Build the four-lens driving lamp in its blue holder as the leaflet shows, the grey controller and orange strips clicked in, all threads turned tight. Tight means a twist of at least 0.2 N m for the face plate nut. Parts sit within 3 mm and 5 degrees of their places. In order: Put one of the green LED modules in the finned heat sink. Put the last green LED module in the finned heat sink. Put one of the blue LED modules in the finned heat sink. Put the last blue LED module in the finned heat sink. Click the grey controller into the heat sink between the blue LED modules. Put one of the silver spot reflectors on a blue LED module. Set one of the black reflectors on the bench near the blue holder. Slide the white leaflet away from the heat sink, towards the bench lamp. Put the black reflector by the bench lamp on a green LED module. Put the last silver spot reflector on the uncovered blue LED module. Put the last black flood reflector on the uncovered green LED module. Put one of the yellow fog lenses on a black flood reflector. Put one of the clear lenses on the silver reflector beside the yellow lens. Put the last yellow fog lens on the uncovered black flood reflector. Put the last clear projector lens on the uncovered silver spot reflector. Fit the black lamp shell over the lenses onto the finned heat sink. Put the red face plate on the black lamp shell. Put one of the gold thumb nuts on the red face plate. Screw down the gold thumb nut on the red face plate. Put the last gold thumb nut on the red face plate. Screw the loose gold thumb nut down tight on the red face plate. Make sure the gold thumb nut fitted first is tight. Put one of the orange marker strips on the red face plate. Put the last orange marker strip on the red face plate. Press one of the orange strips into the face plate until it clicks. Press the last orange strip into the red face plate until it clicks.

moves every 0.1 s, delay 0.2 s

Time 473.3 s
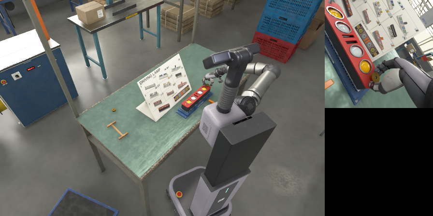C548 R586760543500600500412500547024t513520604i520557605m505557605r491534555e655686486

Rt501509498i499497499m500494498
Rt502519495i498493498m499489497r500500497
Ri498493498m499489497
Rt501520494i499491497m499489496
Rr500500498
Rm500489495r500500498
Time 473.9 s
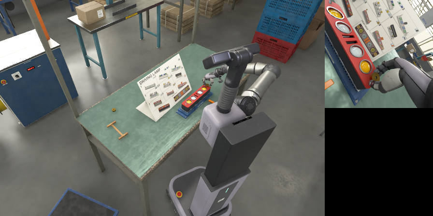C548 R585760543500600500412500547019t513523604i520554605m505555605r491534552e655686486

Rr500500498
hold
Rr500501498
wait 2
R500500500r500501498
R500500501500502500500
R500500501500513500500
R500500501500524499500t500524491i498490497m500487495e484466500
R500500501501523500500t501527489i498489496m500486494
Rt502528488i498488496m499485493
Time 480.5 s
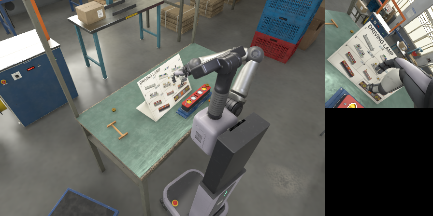C548 R523718496501600500425500566040t513513605i520566605m505565605r491534555e616653476

B496516539
B498509522
B500504511
B502506516
B503513531
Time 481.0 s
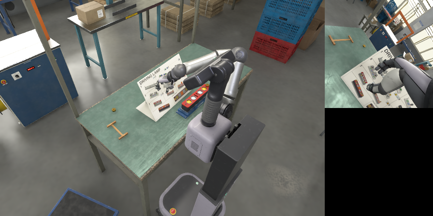C548 R503717481501600500416500554040t513513605i520566605m505565605r491534555e596653475

B504521548
B504527560
B505530568
B505530569
B504528566
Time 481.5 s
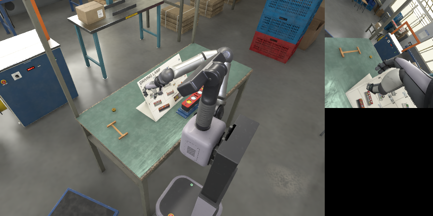C548 R482718466500600500409500541040t513513605i520566605m505565605r491534555e578653473

B503524557
B503519544
B502512527
hold
hold
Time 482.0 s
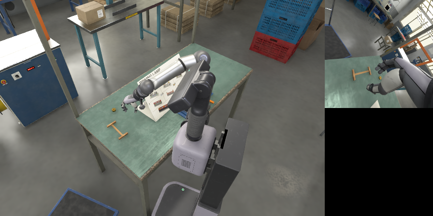C548 R458718440500600501402500522040t513513605i520566605m505565605r491534555e549653466

hold
hold
hold
hold
hold
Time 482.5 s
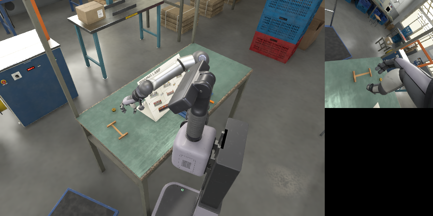C548 R458718439500600500402500521040t513513605i520566605m505565605r491534555e547653465

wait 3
R499500499
R499500499
hold
hold
R496503503500502500500e496504504
R492508510500505500500e491510510
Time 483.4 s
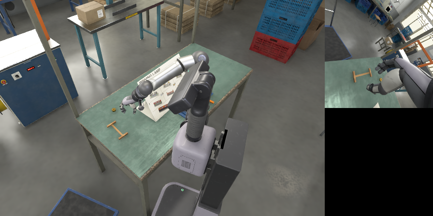C548 R458718439500600500402500521040t513513605i520566605m505565605r491534555e546653465

R484516522500511500500e483518517
R478523532500516500500e476523520
R472529541500520500500e470520514
R469532545500522500500e466514506
R467534548501523500500e463507498
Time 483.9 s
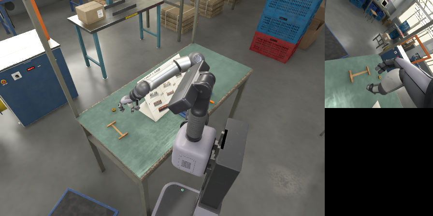C548 R453722445500600500405500531040t513513605i520566605m505565605r491534555e541658470

R467534548501524501500e459505493
R466534548501524501500
R467534549501524501500
R467534549501523501500
R467534549501523501500
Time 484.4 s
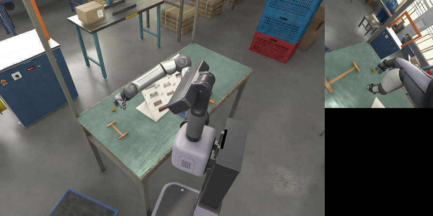C548 R440737466501600500421501561040t513513605i520566605m505565605r491534555e525663470

R467534548501523501500
R467534547501523501500
R471537541501521501500e459545492
R475541534501517501500
R484544523500512501500
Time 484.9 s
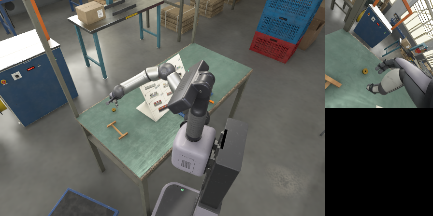C548 R425752488501600500447501585040t513513605i520566605m505565605r491534555e506674467

R490543513500507501500
R495535505
R498526501
R500514499
R500506499
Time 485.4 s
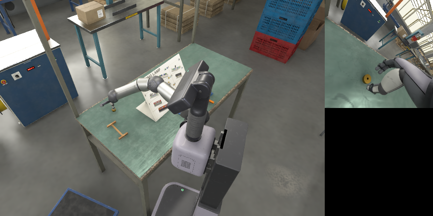C548 R418771498500600499463501593040t513513605i520566605m505565605r491534555e494692463

hold
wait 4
R501498499
hold
hold
R501498499
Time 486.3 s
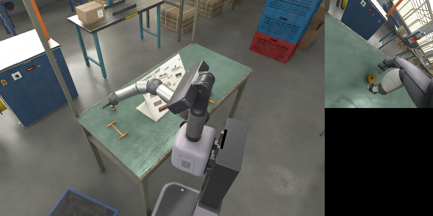C548 R418774498500600500462500593040t513513605i520566605m505565605r491534555e493694463

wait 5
R501501500501500500500
R501505501
R501509502
R500511501
R500511500
R500509499
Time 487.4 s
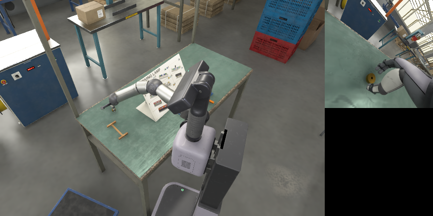C548 R418776499500600500463500593040t513513605i520566605m505565605r491534555e493695463

hold
hold
hold
Rt500505499i500496500m500496500
Rt500506499i500495500m500495500
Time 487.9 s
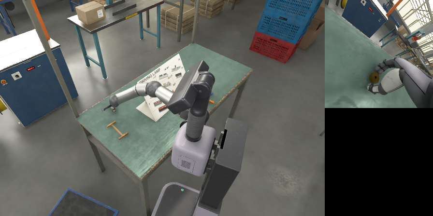C548 R418780499500600500462500593040t513513605i520566605m505565605r491534555e492698462

Rm500495500
Rt500504500i500495500m500495500
Rt500503500i500495500m500495500
Rt500503500m500495500
Rt500503500i500495500m500495500
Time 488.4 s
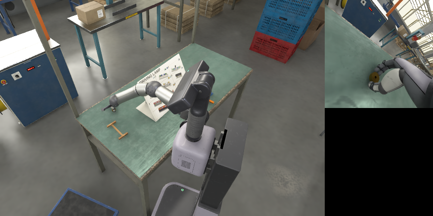C548 R418780499500600500462500593027t513519604i520559605m505559605r491534555e492698462

Rt500501500i500496500m500495500
Rt500499500i500495500m500500499
Rt500508498i499497499m500496498
Rt501518495i499495498m500493497r500500498
hold
Ri499494498r500500498
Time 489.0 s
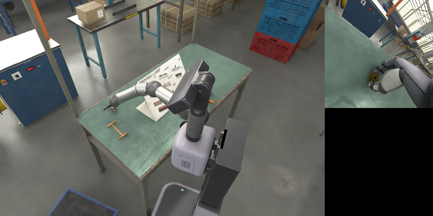C548 R418780499500600500462500593022t513520604i520554605m505554605r491534555e492698462

Rt501515496i499493498m499492497r500500498
Ri498492498m499491497r500500498
Rr500500498
hold
Rr500500498
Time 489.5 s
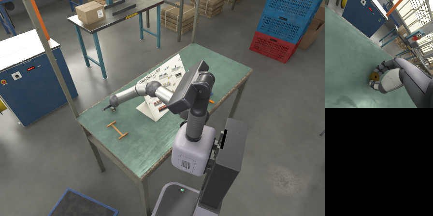C548 R418780499500600500462500593019t513522604i520554605m505554605r491534552e492698462

hold
R501496499
R501491499r500501498
R501481499
R500472498
R500462498e509478505
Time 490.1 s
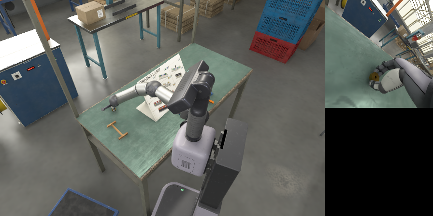C548 R418779499500600500462500593019t513522604i520554605m505554605r491534549e492697462

R500456498r500501499e510476505
R501453499e511476505
R501452498e511476503
R503453495500497499500
R505458491500493500500
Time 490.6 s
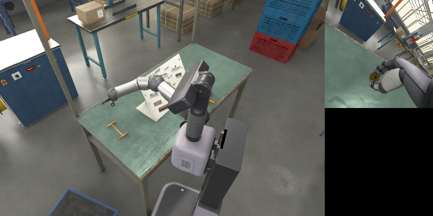C548 R418764499500600500462500593019t513522604i520554605m505554605r491536547e495688464

R508470487500489500500
R510484485500486500500
R511494484500484499500
R511498483500484499500
R511499483500484500500
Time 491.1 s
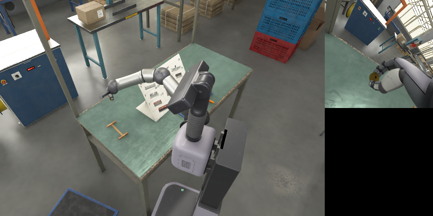C548 R420749496500600501453499588019t513522604i519554605m505554605r491536547e502678466

R511498482500484500500
R511498483499484500500e519496511
R511499483500484500500e519498511
R511499483500484500500
R511499483500484500500
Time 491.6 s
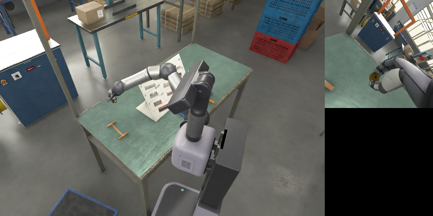C548 R425748489500600501433500574019t513522604i519554605m505554605r491536547e510673469

R511499483500484500500
R511499483499483500500
R511499483500483500500
R511499483500484500500
R511499483500484500500t500515496m500492497
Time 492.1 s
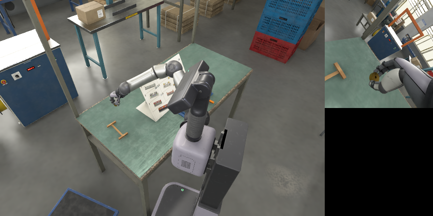C548 R429748482500600501417499555019t513522604i519554605m505554605r491536547e518673473

R511499483500484499500
R511499483500484499500
R511499483500484500500
R511500482499484500500
R511499483500484500500
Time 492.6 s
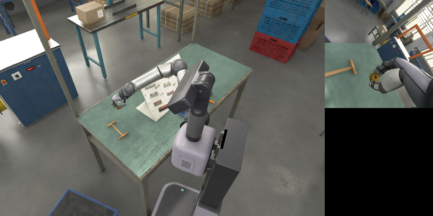C548 R434748475500600501406500534019t512522604i519554605m505554605r491536547e524672476

R511499483500484500500e513508508
R511499483500484500500
R511500483499484500500
R511500483500483500500
R510499483500483500500
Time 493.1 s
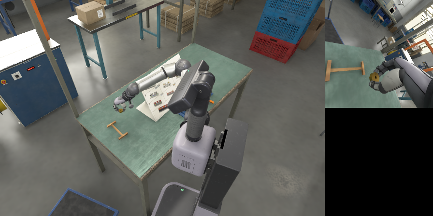C548 R439748468500600501401500510019t512522604i519554605m505554605r491536547e530675479

R511499483500484499500
R511499483500484499500
R511499483500484500500
R511499483500484500500
R511499483500484500500
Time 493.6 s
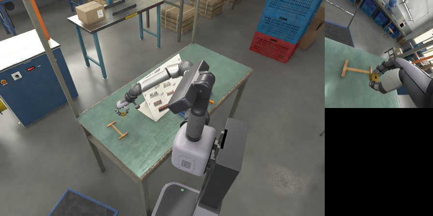C548 R443748461500600501401500486019t512522604i519554605m504554605r491536547e534678481

R511499483500484500500
R510500483500484500500
R510500483499484500500
R510500483499484499500
R510499485500485499500
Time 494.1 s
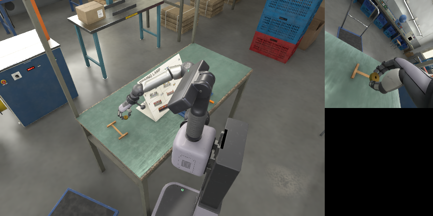C548 R448748455500600501407500462019t512522604i519554605m505554605r491536547e537681483

R509499487500487500500
R506499490500491500500
R504499493500494500500
hold
hold
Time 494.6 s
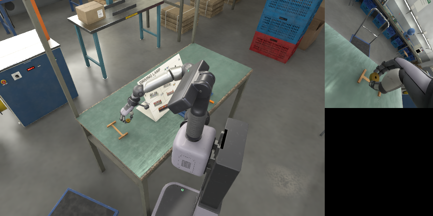C548 R452748449500600500417500444019t512522604i519554605m504554605r491536547e538684483

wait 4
R500500499
hold
hold
B497499496
B487498484
B472496467
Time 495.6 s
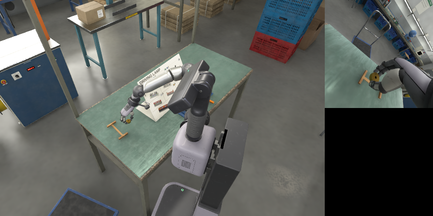C548 R452748448500600500419500442019t512522604i519554605m504554605r491536547e538684484

B458495451
B449494439
B444493433
R498500498 B444493432
B448494437
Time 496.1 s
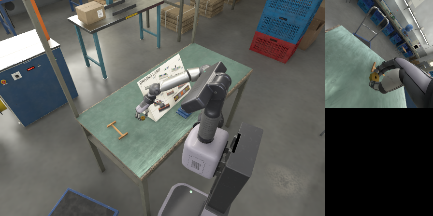C548 R479748455500600500412500453019t512522604i519554605m505554605r491536547e568684479

B457495447
B468496461
B483498479
hold
hold
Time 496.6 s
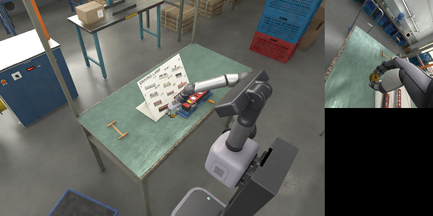C548 R521748459500600501404500472019t512522604i519554605m504554605r491536547e612684465

hold
hold
hold
hold
hold
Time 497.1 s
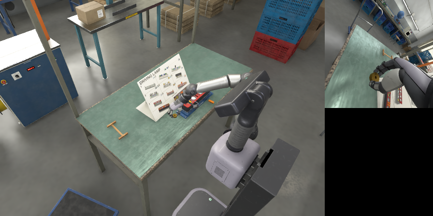C548 R522749460500600500404500473019t512522604i519554605m504554605r491536547e615684464

hold
hold
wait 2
R501499501500499500500
R503500504500497500500
R506500508500494500500
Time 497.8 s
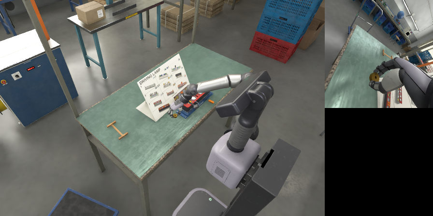C548 R522749460500600500404500473019t512522604i519554605m504554605r491536547e615684464

R509500513500491500500
R512500518500488500500
R514500521500485500500
R515501523500484500500
R515501524500483500500
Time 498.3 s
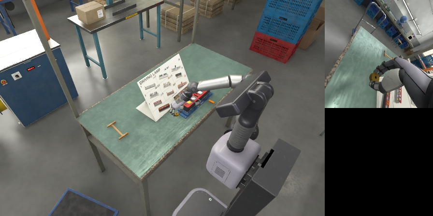C548 R525749464500600500407500464019t512522604i519554605m504554605r491536547e617687464

R515501524500484500500
R515501524500483500500t501517495i499492497
R515500524500484500500
R515501524500483500500
R515500524500484500500
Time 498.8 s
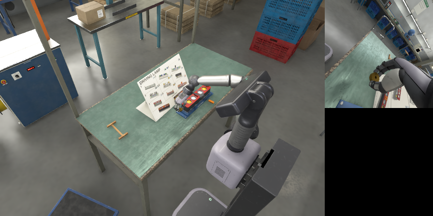C548 R532750475500600500418500442019t512522604i519554605m504554605r491536547e617691465

R516501524500483500500
R516501524500484500500
R515501523500484500500
R514503521501486500500
R512505517500487501500
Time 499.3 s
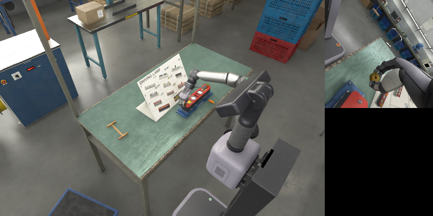C548 R539750485499600499435499424019t512522604i520554605m504554605r491536547e612692466

R508507512500491502500
R505507507
R502505503500498501500
hold
hold
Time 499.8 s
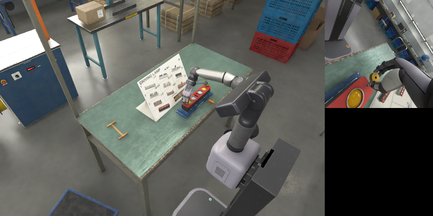C548 R543753493497600499449498414019t512522604i520554605m504554605r491536547e607694467

Rt503517495
hold
hold
hold
hold
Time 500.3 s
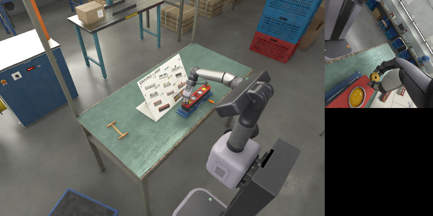C548 R544754493497600499449498414019t513522604i520554605m504554605r491536547e607694467

hold
R499499500
R499500502501500501500
R498502505
R497504507502500502500t501516495
R497505506
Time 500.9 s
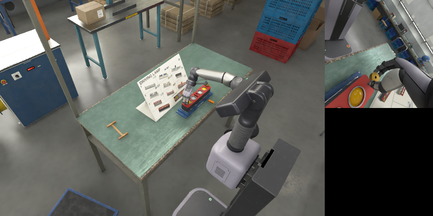C548 R543754494497600499449498414019t513522604i520554605m504554605r491536547e607694467

R498505503
hold
hold
hold
hold
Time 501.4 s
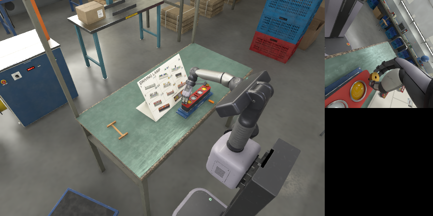C548 R542756496495600501449498414019t513522604i520554605m504554605r491536547e605695468

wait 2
R500501499
R500503499500500501500t500516495
R500504499
R500504499
R500503499
hold
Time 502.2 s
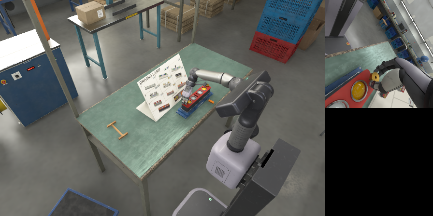C548 R542757496495600501449498414019t512522604i520554605m504554605r491536547e605696468

hold
hold
R500501499
R500502499501502500500t501514496i499493498m501493497
R500502499501512500500t501513497m501494498
R500500499500526500500i499494498
